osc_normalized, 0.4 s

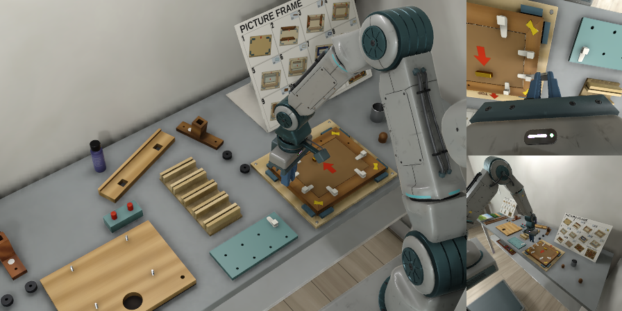R 511 -44 75, 0 0 -100, -27 96 0, 11. Base. Camera -223 643 1224, 55 -40 -73, -58 -81 0

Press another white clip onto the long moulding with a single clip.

[0.114, -0.269, 0.010, 0.009, -0.016, -0.688, 0.99, 0.000, 0.000, 0.000]
